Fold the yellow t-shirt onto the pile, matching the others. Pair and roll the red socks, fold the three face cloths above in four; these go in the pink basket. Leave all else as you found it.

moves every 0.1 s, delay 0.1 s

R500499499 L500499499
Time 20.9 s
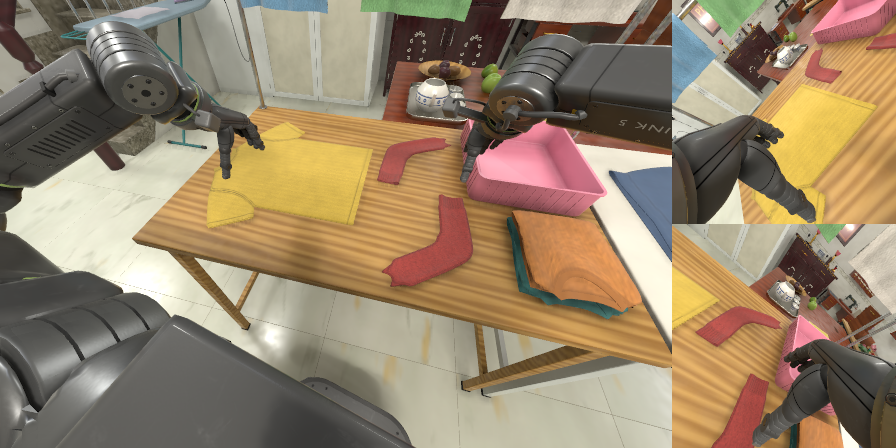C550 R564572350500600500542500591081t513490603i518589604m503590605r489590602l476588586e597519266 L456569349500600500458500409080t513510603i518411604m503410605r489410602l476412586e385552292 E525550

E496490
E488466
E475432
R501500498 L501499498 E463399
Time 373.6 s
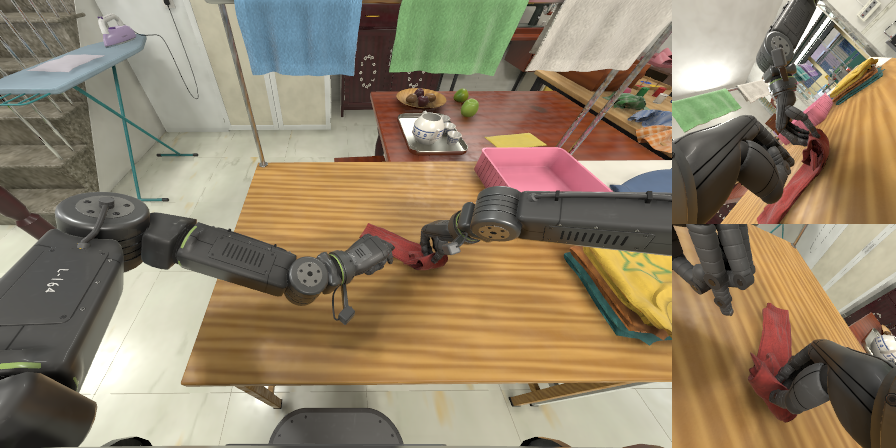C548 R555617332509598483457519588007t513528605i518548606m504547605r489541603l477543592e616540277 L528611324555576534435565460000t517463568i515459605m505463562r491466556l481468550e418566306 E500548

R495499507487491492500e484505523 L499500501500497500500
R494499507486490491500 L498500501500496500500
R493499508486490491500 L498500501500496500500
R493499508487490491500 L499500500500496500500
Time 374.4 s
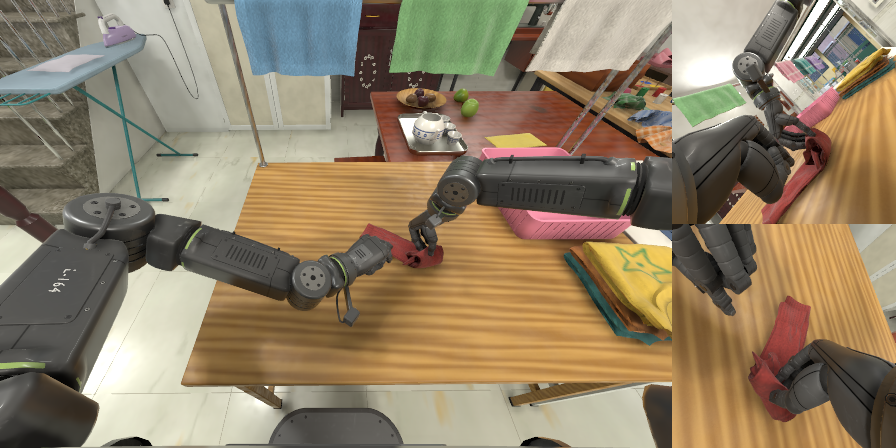C548 R553617337530587461448549570007t513528605i518548606m504547605r489541603l477543592e604540291 L528612325552577538438564455000t517463568i515459605m505463562r491466556l481468550e420566306 E500548

R489501509489489491500e464497526 L499501500500496500500
R487502510491489491500e462496525 L499500500501496500500
R486503511492489490500e461500524 L499500500500496500500
R484504512492489490500e461505522 L498500501500496500500
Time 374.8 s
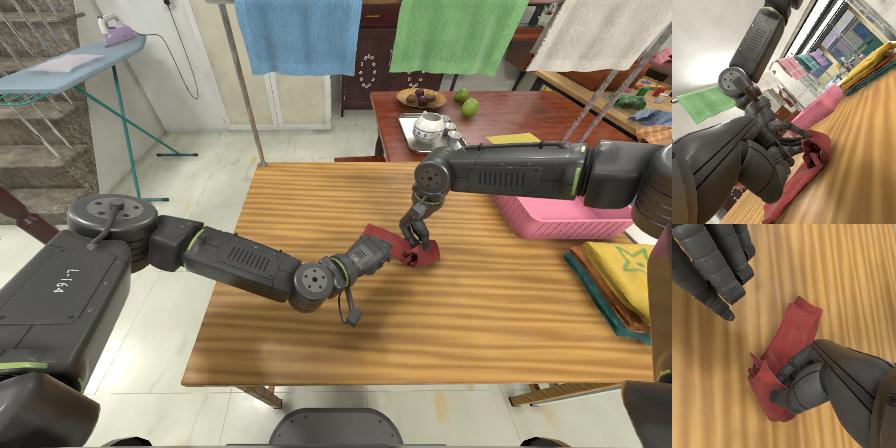C548 R550618339543578454447563557007t513528605i518548606m504547605r489541603l477543592e594540299 L527612326551577540440564452000t517463568i515459605m505463562r491466556l481468550e421567306 E500548

R483506512492489490500e457509523 L499500501500496500500
R482506512492489491500e455507521 L499500501
R484506510493491492500e459506517 L499500500500497500500
R486504508495493494500e465504513 L499500500
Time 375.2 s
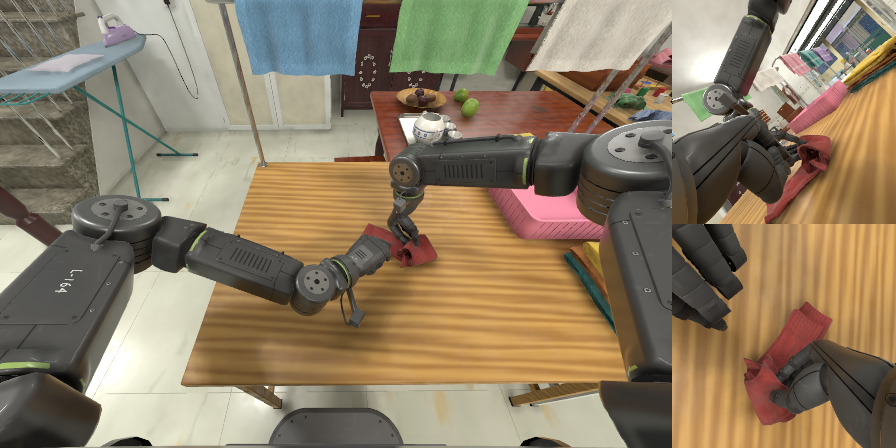C548 R546619343556569454448573545007t513528605i518548606m504547605r489541603l477543592e582541306 L527612326549577542442564450000t517463568i515459605m505463562r491466556l481468550e422568306 E500548

R491502504497495496500e477503508
Re487501504
hold
hold
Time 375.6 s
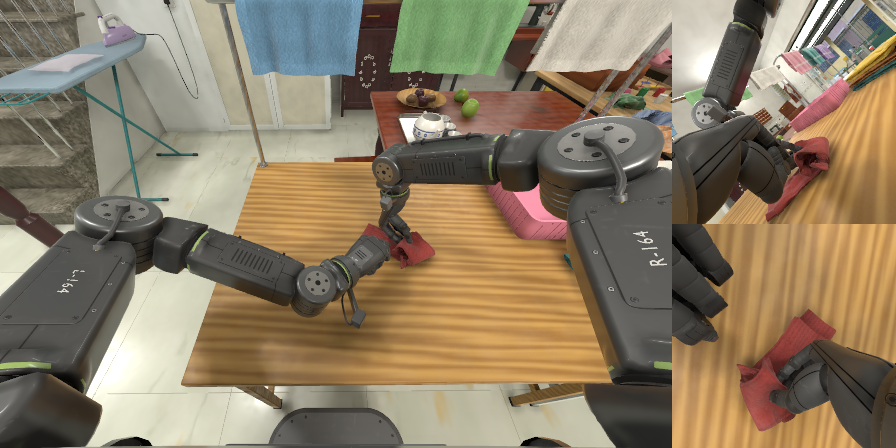C548 R543620346563563454449578538007t513528605i518548606m504547605r489541603l477543592e573542309 L527613327548577542443564449000t517463568i515459605m505463562r491466556l481468550e422568306 E500548

hold
L503500501501499500500
L507500503501499499500
L513500506
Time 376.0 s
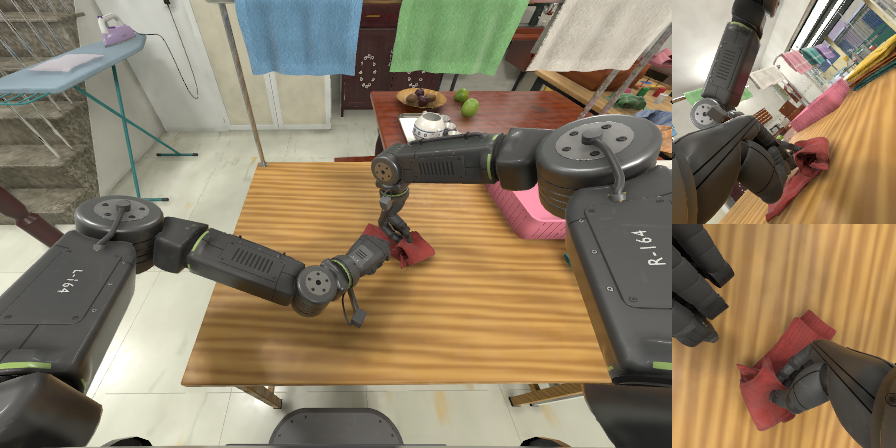C548 R543620346563563455449578538007t513528605i518548606m504547605r489541603l477543592e573541309 L527612327548577543443564449000t517463568i515459605m505463562r491466556l481468550e422568306 E500548

L517499509502499498500
L519500510
L519500510502499498500
L518500510502499498500
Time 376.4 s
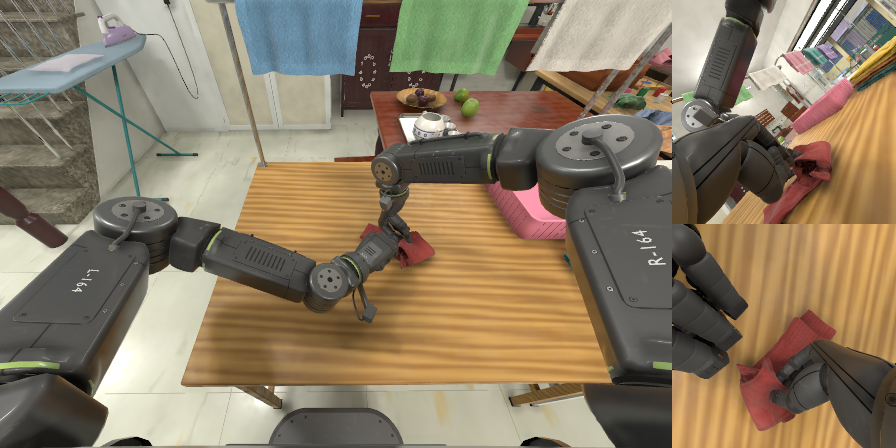C548 R542620346563563455449578538007t513528605i518548606m504547605r489541603l477543592e573541309 L532613330549575544444566449000t517463568i515459605m505463562r491466556l481468550e426569307 E500548

L517500509503499498500
L516500509503499498500
L514501509503499498500
L512503508502500498500
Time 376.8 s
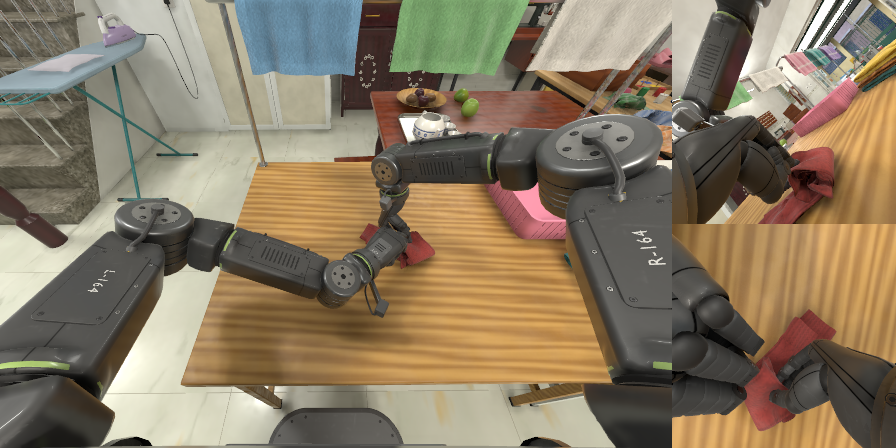C548 R542620346563563455449578538007t513528605i518548606m504547605r489541603l477543592e573541309 L538613333550573547446568451000t517463568i515459605m505463562r491466556l481468550e432571308 E500548

L511506507502500498500
L510511507502500498500
L509515507502500498500
L507516506502500498500
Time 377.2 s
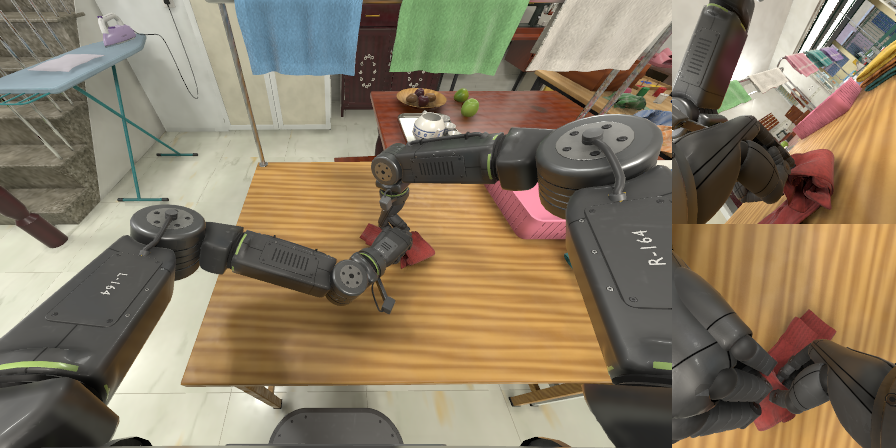C548 R542620346563563455449578538007t513528605i518548606m504547605r489541603l477543592e573541309 L542615336551571548448570452000t517463568i515459605m505463562r491466556l481468550e435574308 E500548

L504514504
L502509502
hold
hold
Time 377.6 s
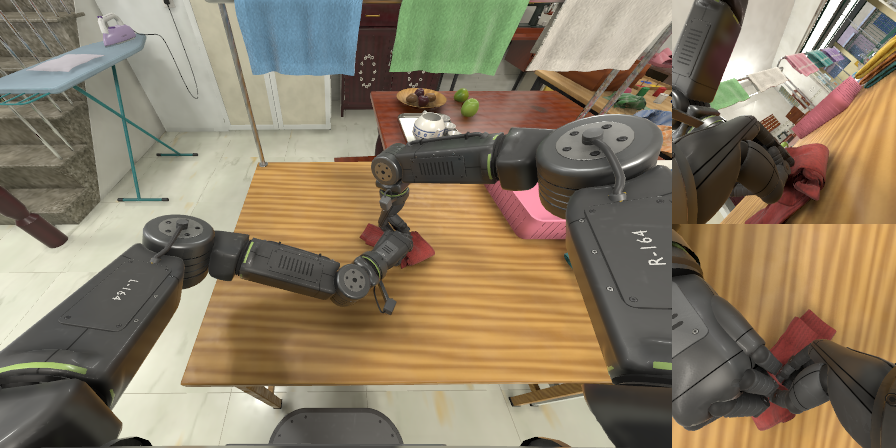C548 R542620346563563455449578538007t513528605i518548606m504547605r489541603l477543592e573541309 L543619337552570549449572453000t517463568i515459605m505463562r491466556l481468550e437578307 E500548

hold
hold
R498498501501500502500t500502499
R497497503502500503500t500496500i500505500m499506501r499508501l498507502
R496496505503500505500t499485501i500516501m499515502r499521502l497520502
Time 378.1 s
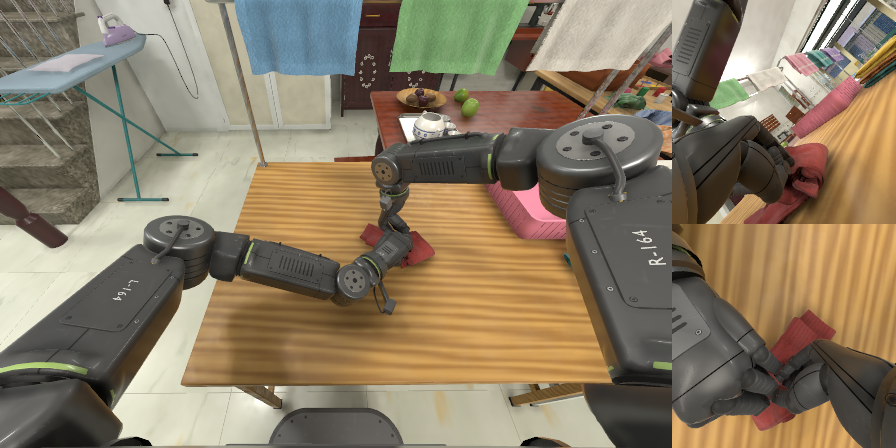C548 R542620346562564455449577538007t513528604i518548606m504547605r489541603l477543592e573541309 L543619337552570549449572453000t517463568i515459605m505463562r491466556l481468550e437579307 E500548

R496495506503500505500t500479500i500520500m500524500r499527500l499526500
R497495506503500505500t500482499i500520499m500518499r500520499l501521499
R497494505503500505500t500489499m500513499r501510498l501513498
R498494505504500505500i500507499r501508499l502508498
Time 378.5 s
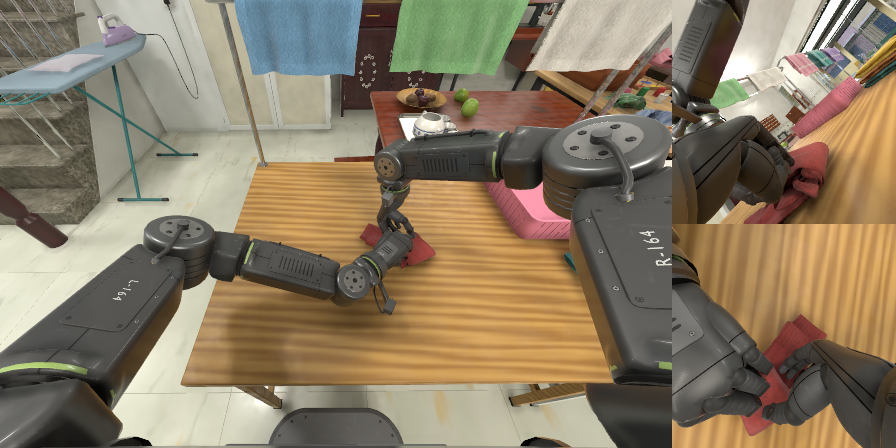C548 R541619348559568457445573540048t513508605i518569606m503569606r488568603l475570593e574541309 L543620338552570549449572453000t517463568i515459605m505463562r491466556l481468550e437579307 E500548

R497494505504500505500m500503500
R498494505504500505500
R498494505504500505500
R499494504504500506500
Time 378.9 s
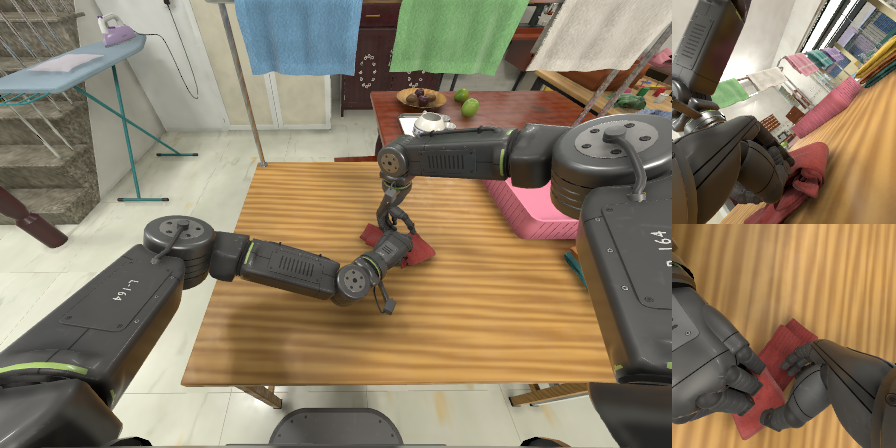C548 R540617350555573460441568543056t512505604i518574605m503573606r489574602l477574592e576541308 L543619338552570549449572453000t517463568i515459605m505463562r491466556l481468550e437579307 E500548

R499494504504500505500
R499494504504500505500
R499494504504500505500
hold
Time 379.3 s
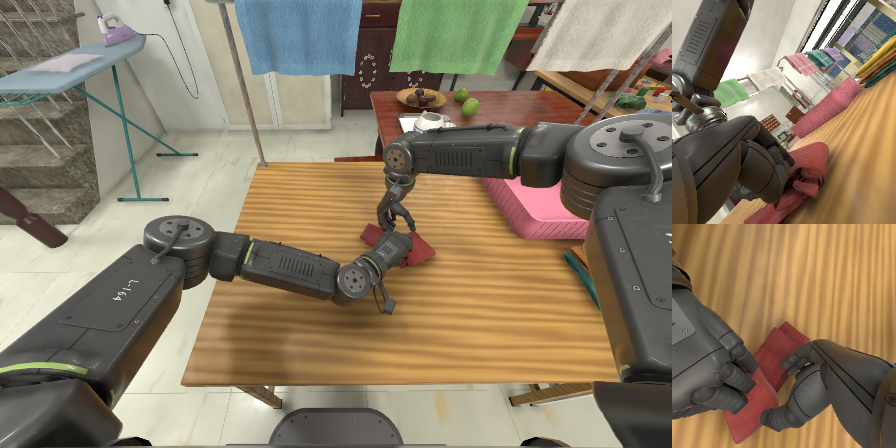C548 R540616352551578463437563546056t512505604i518574605m503574606r489574602l477574592e579540307 L543620338552570549449572453000t517463568i515459605m505463562r491466556l481468550e437579307 E500548

R499497501
hold
hold
R501496499502501503500
R503492500504501506500
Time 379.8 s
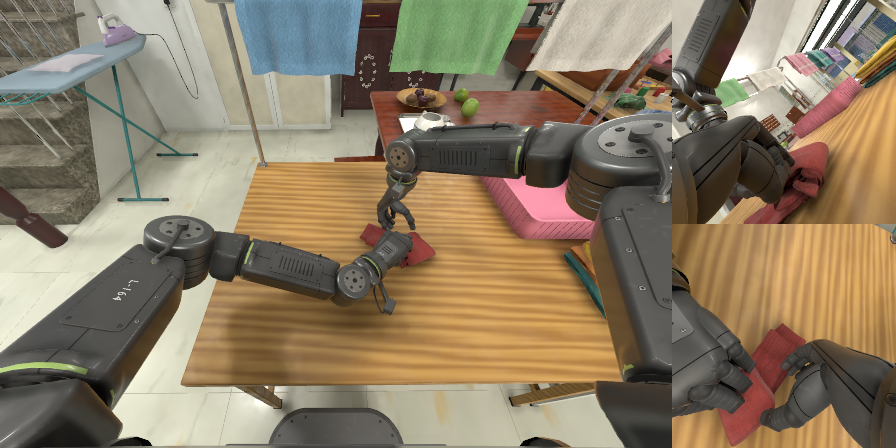C548 R540615352549580464436561547056t512505604i518574605m503574606r489574602l477574592e580540306 L543620338552570549449572453000t517463568i515459605m505463562r491466556l481468550e437579307 E500548

R505487500508502510500
R507484499510502513500e529493485
R509483498512503515500e535493480
R510484498512503516500e536496478
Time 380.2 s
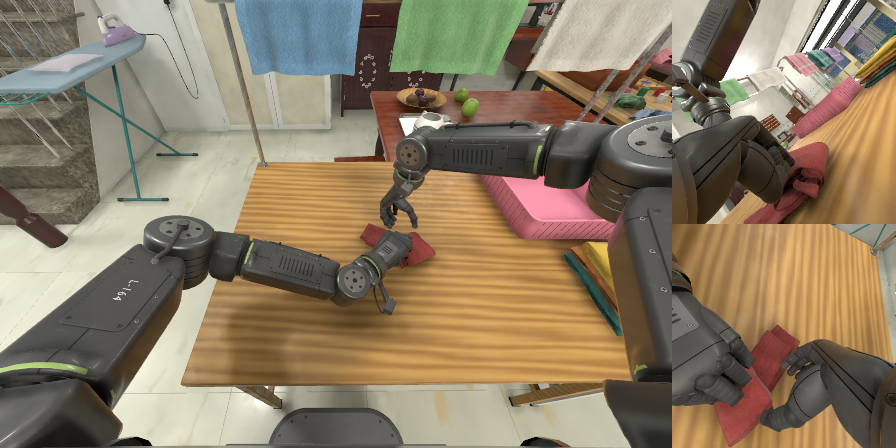C548 R541613353541586469432552551056t512505604i518574605m503574606r489574602l477574592e586538303 L543620337552570549449572453000t517463568i515459605m505463562r491466556l481468550e437579307 E500548

R511488497513503516500
R512490496513503516500
R513493493513503516500
R514494491513504516500
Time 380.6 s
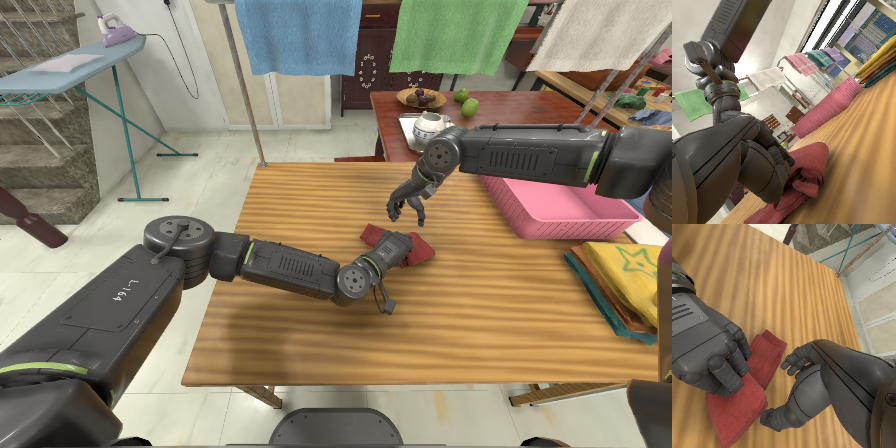C548 R543609353525595480426532559056t512505604i518574605m503574606r489574602l477574592e598537296 L543620338552570549449572453000t517463568i515459605m505463562r491466556l481468550e437579307 E500548

R514495488513504516500
R515496486513504516500
R515497485514504515500
R515499484514504515500
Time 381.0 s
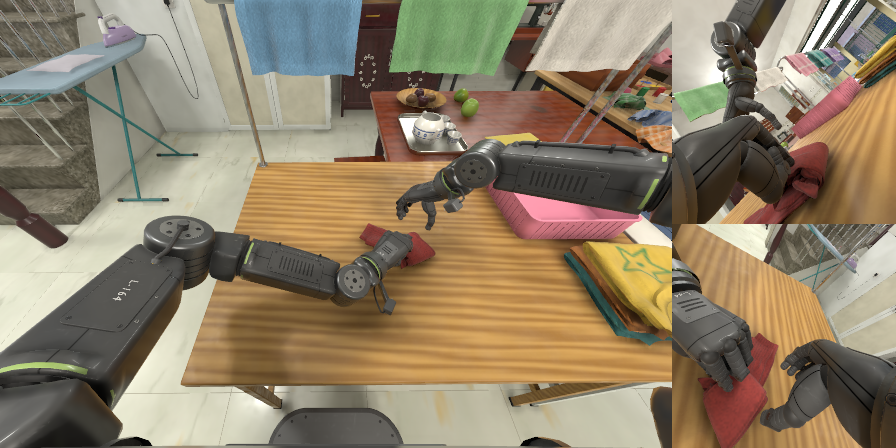C548 R547608351508599493425511565056t512505604i518574605m503574606r489574602l477574592e609541286 L543620338552570549449572453000t517463568i515459605m505463562r491466556l481468550e437579307 E500548

R515500482513505514500
R515502480513506514500
R516504477513507513500
R515506475512507512500
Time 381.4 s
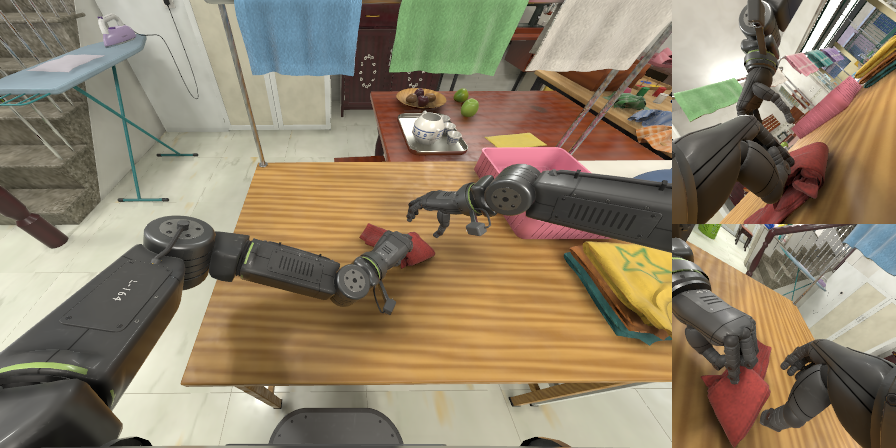C548 R552608346492599508428489569056t512505604i518574605m503574606r489574602l477574592e619545273 L543620338552570549449572453000t517463568i515459605m505463562r491466556l481468550e437579307 E500548

R513506476511505511500
R510505479508504509500
R506503486
hold
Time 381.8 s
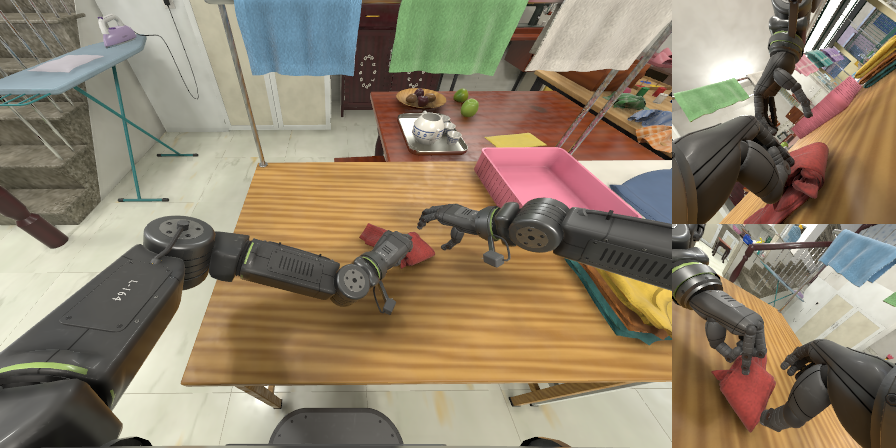C548 R556609340481596521435472571056t512505604i518574605m503574606r489574602l477574592e625550261 L543620338552570549449572453000t517463568i515459605m505463562r491466556l481468550e437579307 E500548

hold
R499500498501500500500
hold
hold
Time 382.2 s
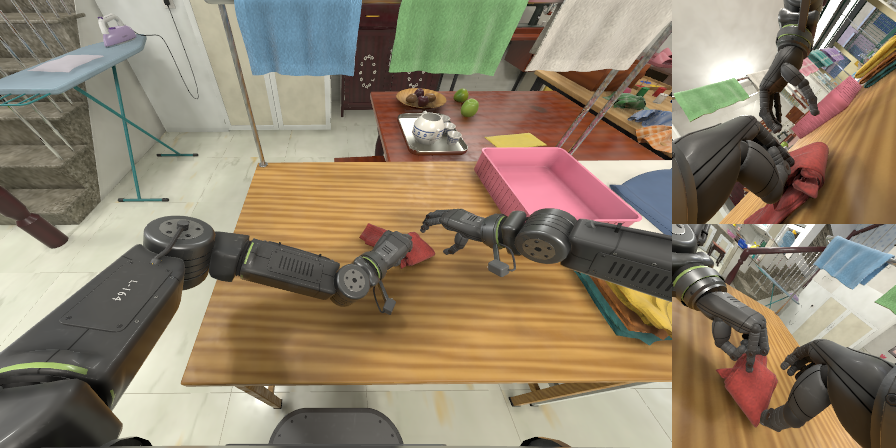C548 R557610338479595523437469571056t512505604i518574605m503574606r489574602l477574592e626551258 L543620338552570549449572453000t517463568i515459605m505463562r491466556l481468550e437579307 E500548

hold
hold
R498502499501501501500
R497505497503502503500
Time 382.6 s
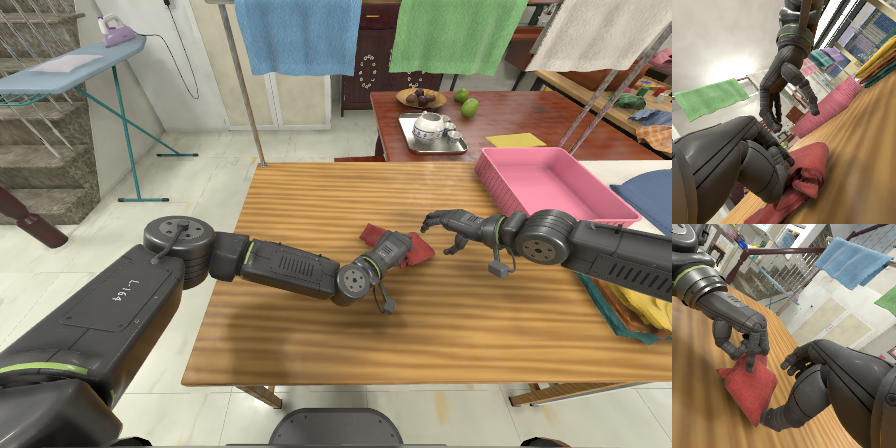C548 R557610338479595523437469571056t512505604i518574605m503574606r489574602l477574592e626551258 L543620338552570549449572453000t517463568i515459605m505463562r491466556l481468550e437579307 E500548

R495509495506504505500
R494512494508505507500
R493514493510505508500
R493515494511505508500
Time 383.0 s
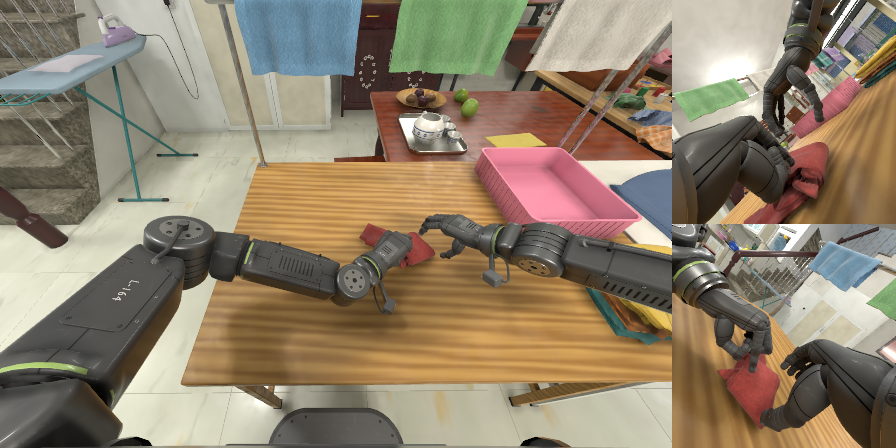C548 R556613338475592530442461571056t512505604i518574605m503574606r489574602l477574592e626554256 L543620338552570549449572453000t517463568i515459605m505463562r491466556l481468550e437579307 E500548

R493516495510504507500
R494516496508503506500
R495516498507502505500
R496516499506501505500
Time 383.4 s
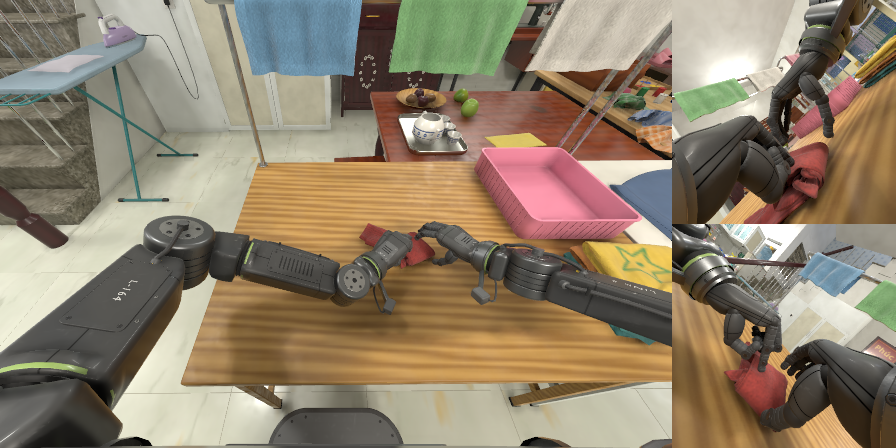C548 R554618337470587540448450569056t512505604i518574605m503574606r489574602l477574592e626563253 L543620338552570549449572453000t517463568i515459605m505463562r491466556l481468550e437579307 E500548

R496515500505500504500
R498512500e496519496
R498508500e497512499
Re499505500
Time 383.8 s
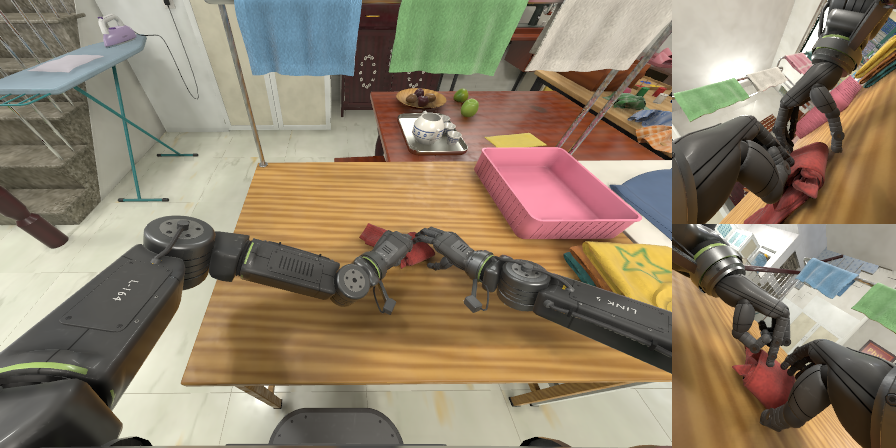C548 R553622337467584544450445567056t512505604i518574605m503574606r489574602l477574592e625571251 L543620338552570549449572453000t517463568i515459605m505463562r491466556l481468550e437579307 E500548

R499501499501501500500
hold
hold
hold
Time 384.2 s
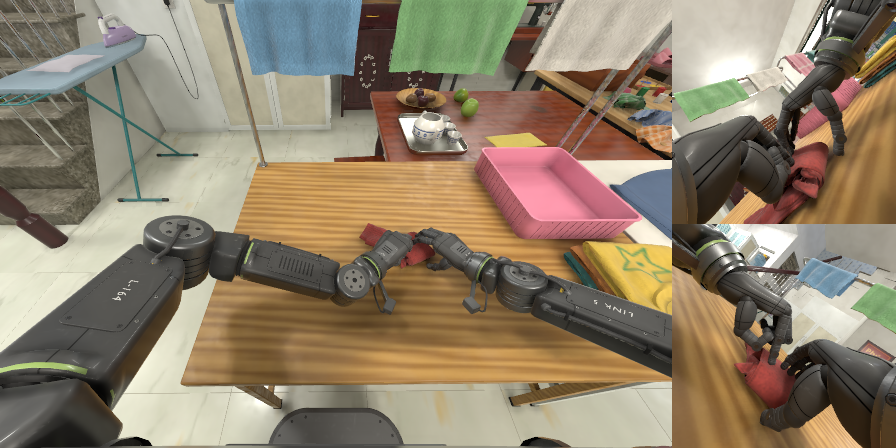C548 R553623337467583545451444567056t512505604i518574605m503574606r489574602l477574592e625572250 L543620338552570549449572453000t517463568i515459605m505463562r491466556l481468550e437579307 E500548

hold
R497501502501499501500t500504500i500497500m500497500r500498500l500499500 L498498498500500499500
R496503503503498502500t500510500i500491500m500491500r500492500l500493500 L497497497
R495504504504497503500t500513500i500487500m500488500r500488500l500490500 L496496496
R495504504504498503500t500512500i500488500m500488500r500488500 L495495496
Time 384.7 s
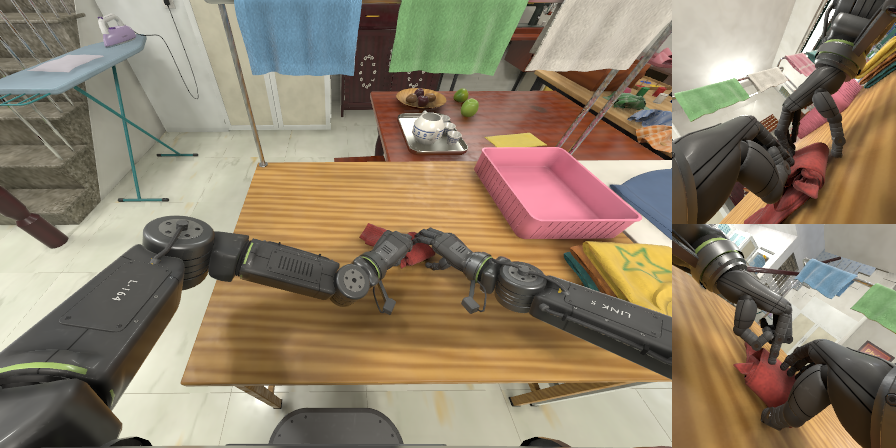C548 R552623338466582545451443566049t512509604i518570605m503570606r489571602l478571593e624574250 L543619338553569549449572453000t517463568i515459605m505463562r491466556l481468550e437579307 E500548

R497504503t500510500i500488500m500487500r500488500l499493499 L494494495499501500500
R497503502502499502500t500510500i500488500m500487500r500487500l499491499 L493494495
R498503501502499501500t500510500i500492500m500494499r500494500l500490500 L491494495499501501500
R498502501t500504500i500494500m500495499r500494500l500495500 L491494495499502501500
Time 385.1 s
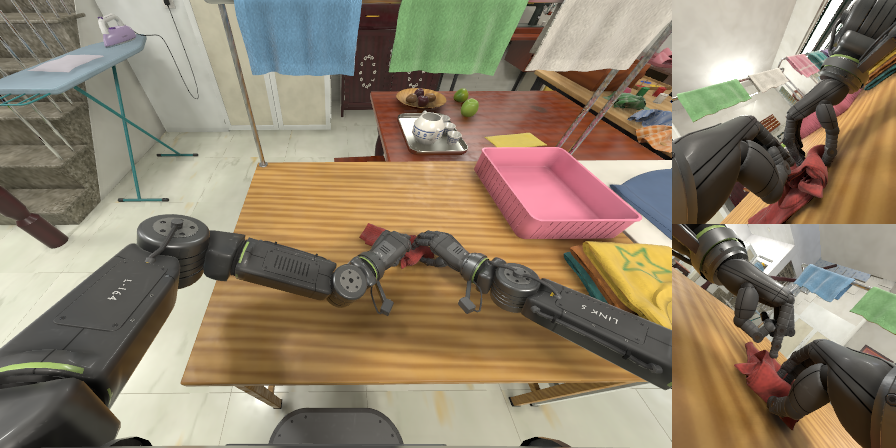C548 R551624339463580547451440563020t512522605i518555606m503554606r489556603l477560592e622580249 L541618336553570549449572453000t517463568i515459605m505463562r491466556l481468550e435578307 E500548

R498501501502500501500t500504500l500495500 L490494495
R498501500t501506498i500495498m500497499r500493500l500493500 L490494494499502501500
R498501500502500501500t502517494i499490496m500495498r500493499l500492500 L488495494499501501500
R498501500t503523490i499487495m501493497 L488494494499501502500
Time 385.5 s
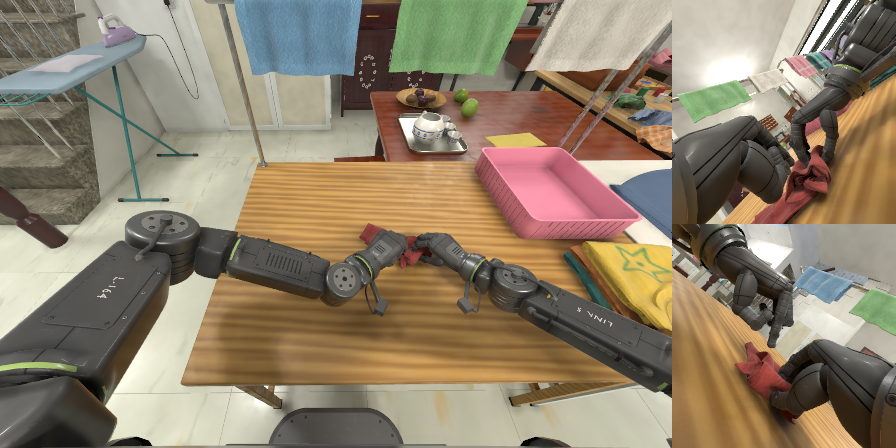C548 R551625340461579548451438562010t512528605i518550605m503550605r489549603l476551592e621583248 L538616335553571547447571453000t517463568i515459605m505463562r491466556l481468550e432576307 E500548

R499501501502499501500t502518493i499490497 L486494494499501502500
Rt502513495i500492497m500496499 L486494494
R499501500501499501500t502511496i500493498 L485494493499502501500
R499500500501500501500t501510497r500498500l500499500 L484494493499502501500
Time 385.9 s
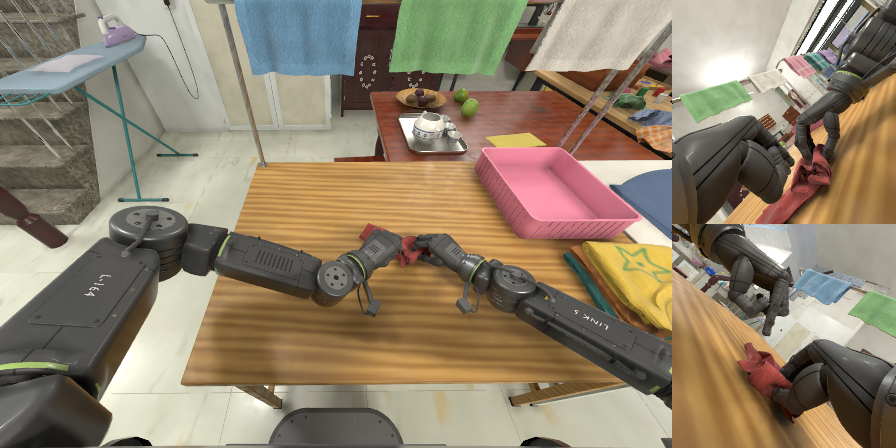C548 R550625340460577550452437560005t512531603i517548605m504548604r489545602l476546592e620585247 L535615333552572546446569453000t517463568i515459605m505463562r491466556l481468550e428573307 E500548

R499500500502500501500t501508497i500494498m500497499 L483494493498502501500
Rt501506498i500495498 L483494493
R499500499501500501500t501505499i500496499m501498500l501499500 L488495494499501501500
Rt500504499i500497499
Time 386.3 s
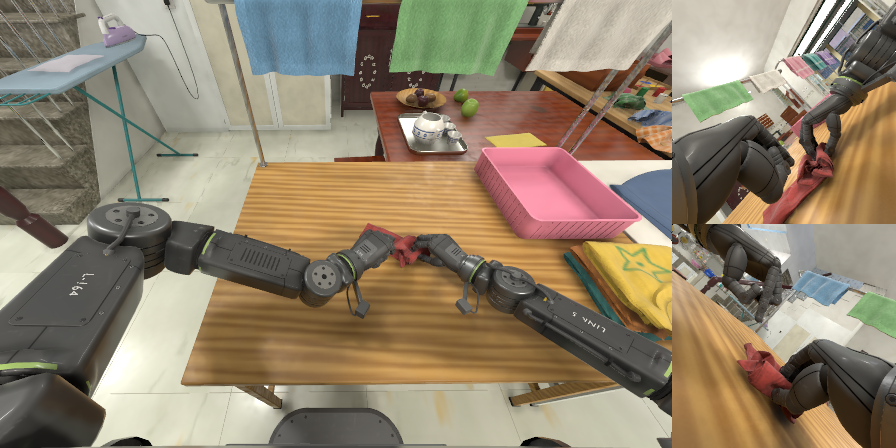C548 R550625340459576551452435559005t513530604i517548605m503548605r489543602l476545592e619587246 L530613331552573543444568452000t517463568i515459605m505463562r491466556l481468550e423571306 E500548

R499500499t500503500
Ri500497499 L498499499
Rt500502500i500498500m500499500
Rr500499500l500499500
Rr500498500
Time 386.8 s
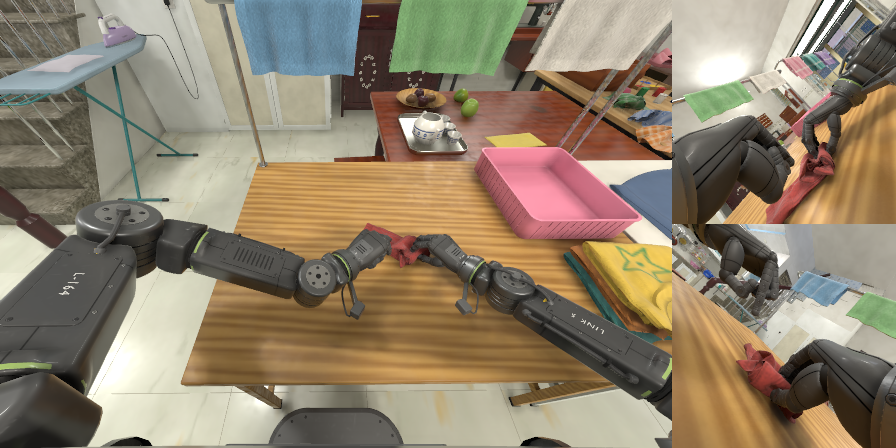C548 R550625340459576551453435559007t513529605i518549606m504548606r489543602l477544592e619588245 L528612331552574543443567453000t517463568i515459605m505463562r491466556l481468550e421570306 E500548

Rm500498499
hold
hold
Rt500502500
L498500500
hold
Ri500497499m500498500r501499500l500499500
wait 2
Rt500503499
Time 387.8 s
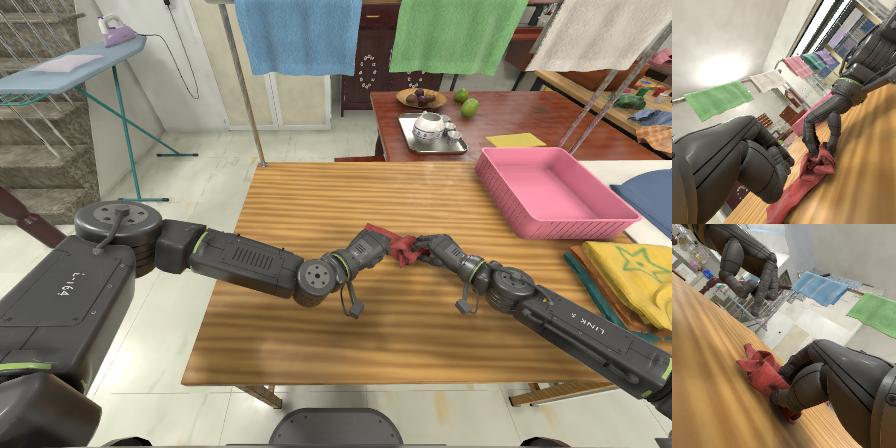C548 R550625340459576551453435559007t513528605i518548606m504547606r490541603l477542592e619588245 L528613331552574543443567453000t517463568i515459605m505463562r491466556l481468550e421570306 E500548

Rr500499499
R497498500499499499500
R496495500497498497500 L498499500
R495493501494498495500r500499500 L497499500
R496491501492498493500 L496499500
R498491502491498492500 L496499500
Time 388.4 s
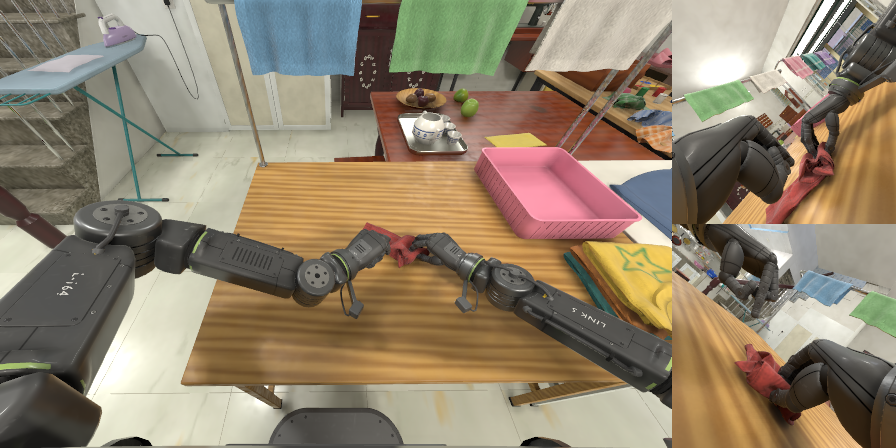C548 R549625341460578548450437560007t513528605i518548606m504547606r490541602l477542592e621584249 L528613331552574543443567453000t517463568i515459605m505463562r491466556l481468550e421570306 E500548

R500491502490499491500 L496499500
R501491501489499490500 L496498500
R501491501489499490500 L496498501
R500491502488498489500 L495498501
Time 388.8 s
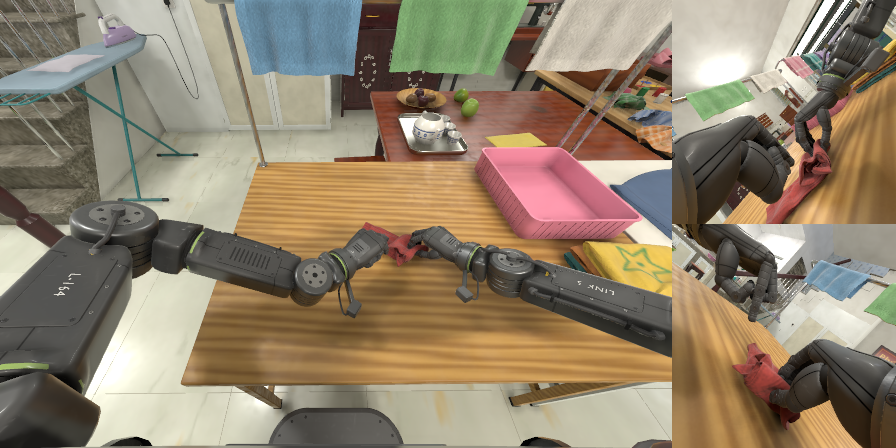C548 R548622341465585539444448564007t513528605i518548605m504547606r490540602l477542592e623568259 L527612331552574543443567453000t517463568i515459605m505463562r491466556l481468550e420569305 E500548

R498492503487497487500 L495499501499500501500
R497492503486497486500 L494499501
R499492504486497484500e474432541 L494499501
R500491505486498484500e473443535 L494499501
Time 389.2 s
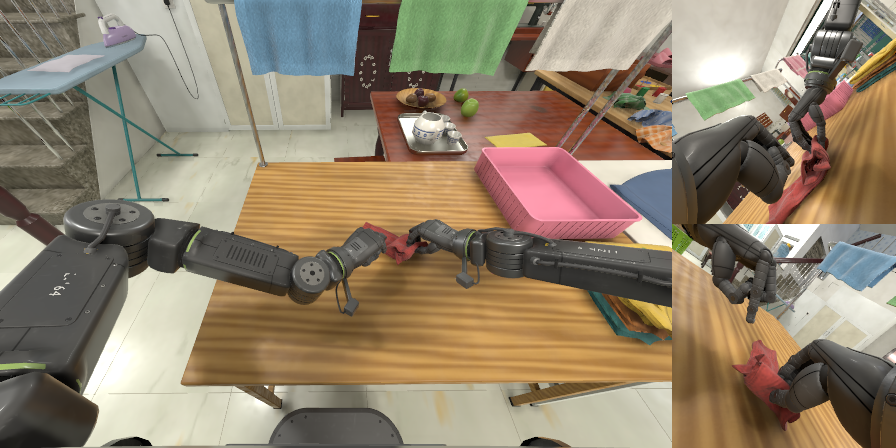C548 R547620342475593527437463569007t513528605i518548605m504546606r490540602l477542592e621551271 L525612332551575543443567452000t517463568i515459605m505463562r491466556l481468550e419568305 E500548

R500491505487498485500e475457528 L495499501
R497492504487498486500e476467524 L495499500
R494494503486497487500e474472524 L495499501
R493495503486496487500e473476524 L495499501
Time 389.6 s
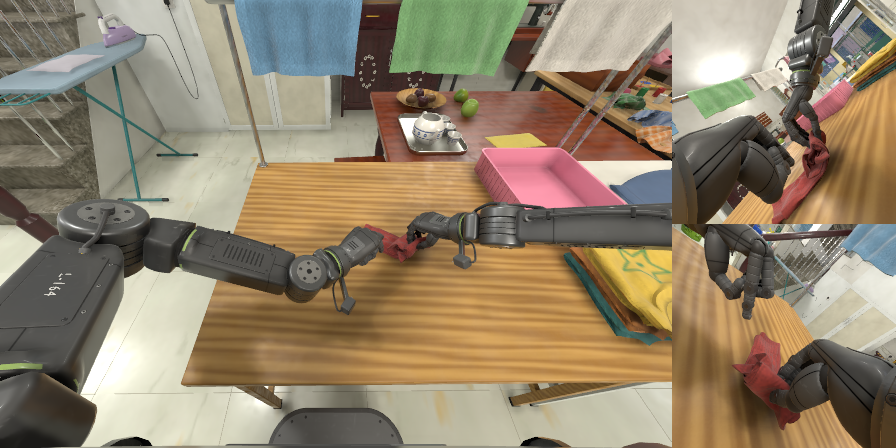C548 R548618343490599513431483571007t513528605i518548605m504546606r490540602l477542592e614537280 L524612332551575542443566452000t517463568i515459605m505463562r491466556l481468550e418568305 E500548

R492495503486496486500e474482523 L494498501
R491495503486496486500e477492522 L494498501
R490496503486496486500e480501521 L494498501
R490497504486496486500i500498500e480507522 L495499501500500501500
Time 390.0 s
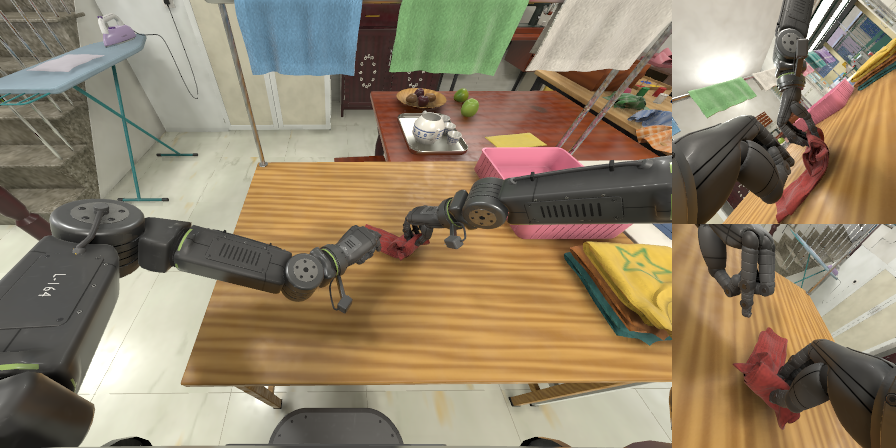C548 R547617344504600498428504569007t513528605i518547605m504546606r490540602l477542592e606530286 L523612333551575542443566452000t517463568i515459605m505463562r491466556l481468550e416567304 E500548

R489498505486496486500e478508523 L495499501
R489498505486496486500e476510524 L495499501
R488498506487496485500e474510524 L494499501
R487499506488496485500e472514525 L494499501499500500500
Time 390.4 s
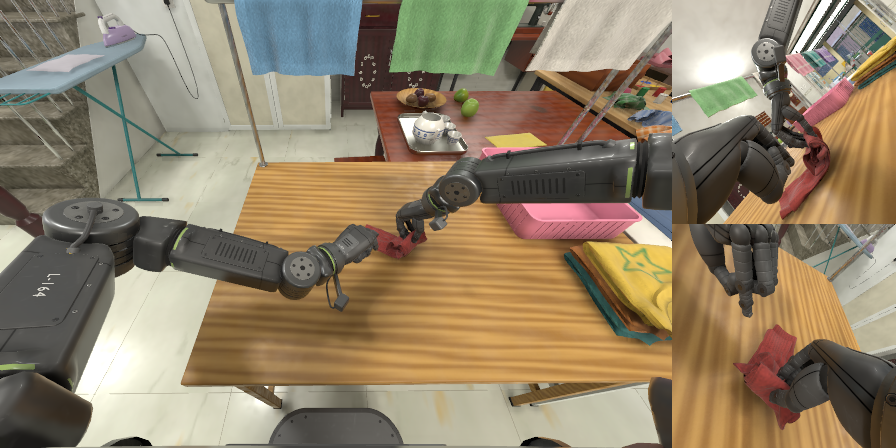C548 R544616345519597484427525564006t513528605i518547606m504546606r490540602l477542592e600532293 L521612333551575542442566452000t517463568i515459605m505463562r491466556l481468550e415567304 E500548

R486499507488496485500l500499500e469514525 L494499501
R486500507488497485500e466515525 L495499501
R486500508488497485500e459511526 L495499501
R486501508488497485500 L495499501
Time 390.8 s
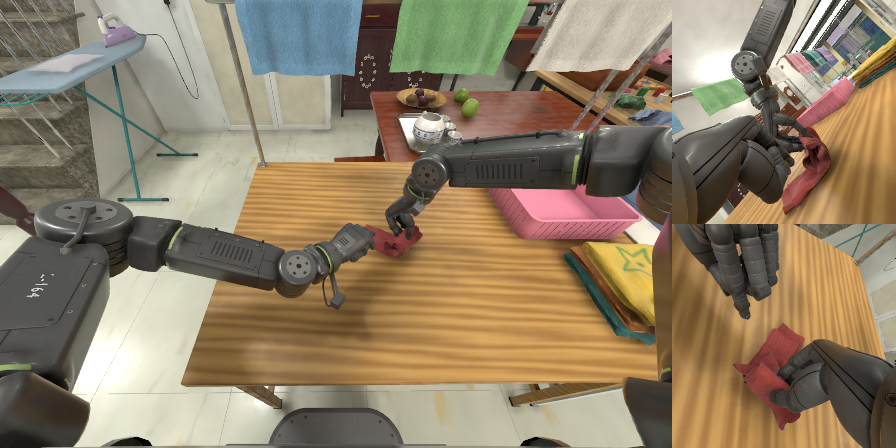C548 R541616347535589472430545556006t513528605i518547606m504546606r490540602l477541592e591536300 L519612334550576542442565451000t517463568i515459605m505463562r491466556l481468550e414566303 E500548

R485501508490497487500 L495498501500500501500
R484502508492497488500 L495498501
R484504509493498490500e458508516 L495498501
R483506510493498490500e455511515 L495499501
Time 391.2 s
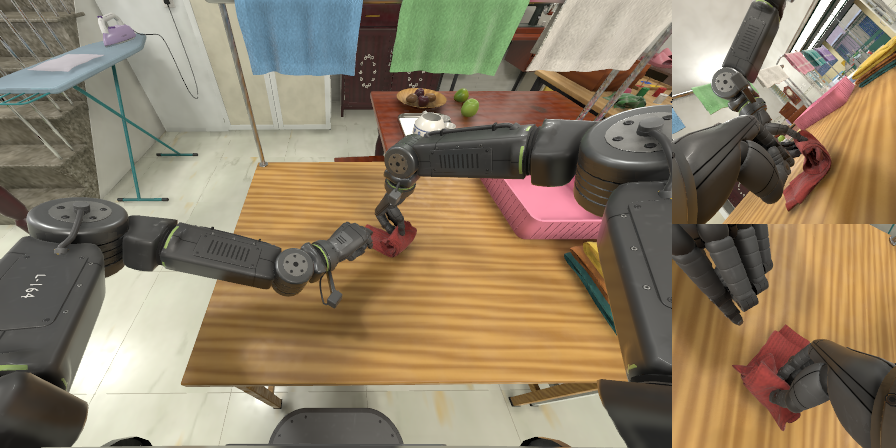C548 R537616350549579464437561548006t513528605i518547606m504546606r490540602l477541592e579538306 L518611334550576541442565451000t517463568i515459605m505463562r491466556l481468550e413565303 E500548

R483507510493498491500e455513513 L495499501
R483508509494498492500 L495499501
R485506508496498493500 L496499501
R490505505497499495500 L497499500
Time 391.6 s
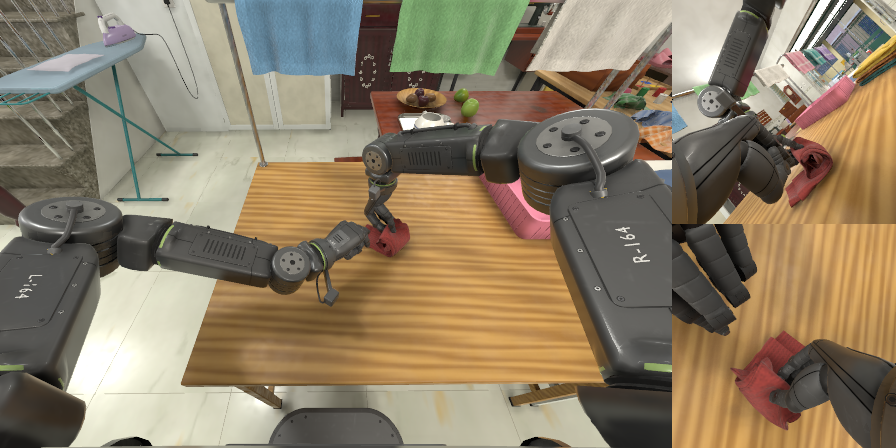C548 R533618353557571459442571541006t513528605i518547606m504546606r490540602l477541592e566541311 L517611335550576541442565451000t517463568i515459605m505463562r491466556l481468550e411565302 E500548

R494502503
hold
hold
hold
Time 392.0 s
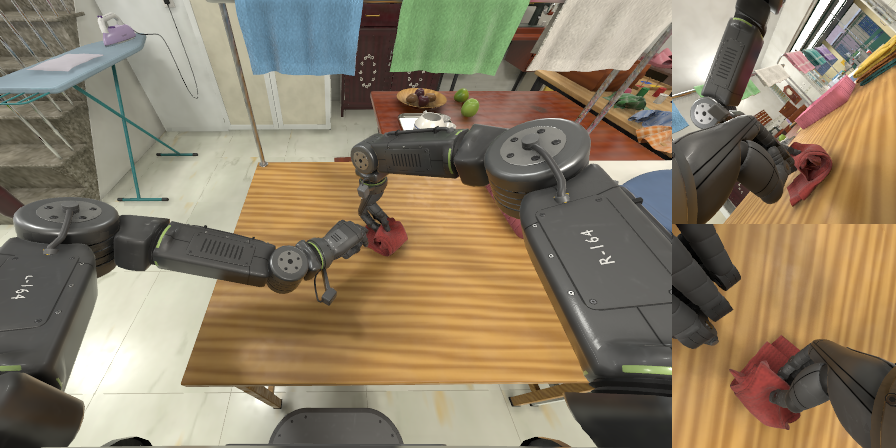C548 R530619354561567457445574539006t513528605i518547606m504546606r490540602l477541592e560544312 L516611335550576541442565451000t517463568i515459605m505463562r491466556l481468550e411565302 E500548

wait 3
R501499498 L501499499
hold
hold
R501500499
hold
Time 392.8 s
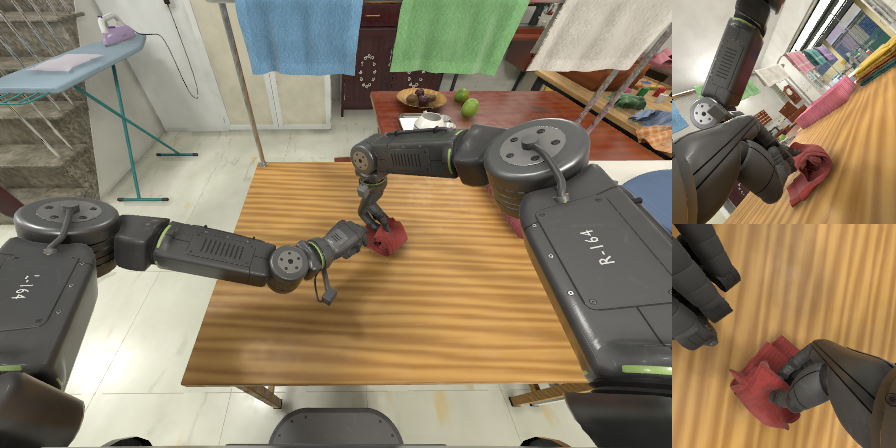C548 R530619354561567457445574539006t513528605i518547606m504546606r490540602l477541592e560544312 L516611335550576541442565451000t517463568i515459605m505463562r491466556l481468550e411564302 E500548

hold
hold
L501500498
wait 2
L500499499
L501499500
L503499501
L507499503500499500500
L512500506501499499500
